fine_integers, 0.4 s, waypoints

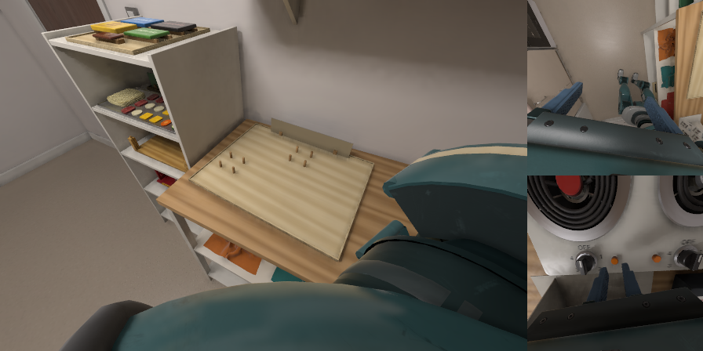R -175 -761 136, 1 0 -100, -80 -60 0, 25. L 328 295 493, 0 0 -100, 0 -100 0, 110. Base. Head -34 46. Camera 96 -46 564, 58 -39 -72, -56 -83 0
-17477,-76054,13627,28126,-13969,118,2485,32833,29548,49327,-31409,-7,-10,11000,0,0,0,-5989,7969

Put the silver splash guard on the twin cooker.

-17437,-76049,19183,28160,-13980,144,2485,32832,29561,49324,-31415,-7,-9,11000,0,0,0,-5980,7965
